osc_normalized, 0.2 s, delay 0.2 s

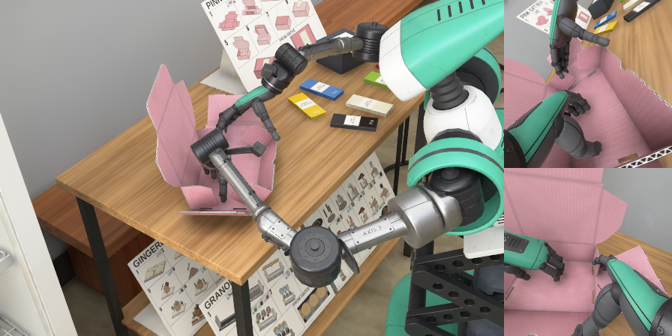R 607 -47 66, -5 48 -88, 98 -14 -13, 96, tips 15 -30 112, 22 122 113, 3 127 112, -12 125 109, -30 121 89. L 633 83 17, 2 0 -100, -24 97 0, 64, tips 14 -6 124, 21 -86 125, 4 -85 125, -12 -86 121, -28 -88 109. Base. Camera 213 1254 1040, 22 -75 -62, -97 -24 -6

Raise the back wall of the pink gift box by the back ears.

[0.019, 0.054, -0.006, 0.007, 0.004, -0.190, -1.00, 0.000, 0.000, 0.000, -0.008, 0.010, -0.007, 0.004, -0.004, 0.006, 0.000, 0.000, 0.000, 0.000, 0.000, 0.000, 0.000, 0.000, 0.000, 0.000, 0.000, 0.000, -0.27, 0.000, 0.000, 0.000, 0.000, 0.000, 0.000, 0.000, 0.000, 0.000, 0.000, 0.000, 0.000, 0.000, 0.000, 0.000, 0.000, 0.000, 0.000]
